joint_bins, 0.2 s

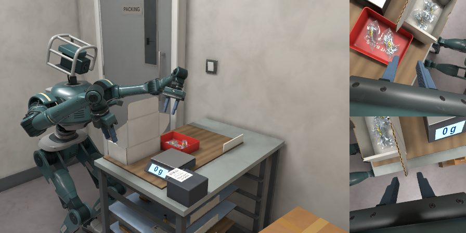R joints 97 41 -67 71 -80 106 -45, 544 -239 171, 5 29 -95, 99 -16 0, 40. L joints 98 31 -68 59 -73 106 -45, 557 174 182, -6 -43 -90, -99 -11 11, 39. Torso joints 256. Base. Camera 1394 -1063 664, -51 79 -32, 84 55 2

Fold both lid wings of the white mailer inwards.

128 128 128 128 128 128 128 93 126 115 131 98 128 128 86 91 128 128 128 128
